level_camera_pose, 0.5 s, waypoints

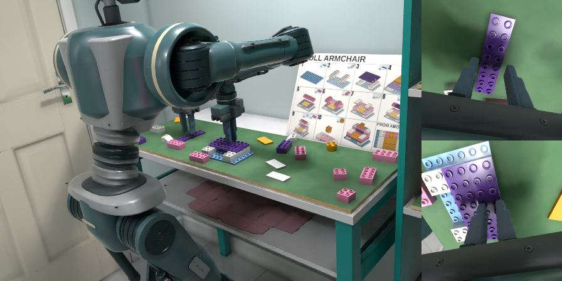R 9 468 1273, 1 100 0, 70 -1 71, 14. L -145 486 1460, 0 100 1, 65 1 -76, 38. Base. Camera 531, -4 35 94, 99 12 0
R502617568501600500570499571014 L464622615500600501565501424038 B500500500

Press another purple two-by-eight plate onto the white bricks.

R502622568500600500571500571013 L464622615500600501564501424038 B501501500
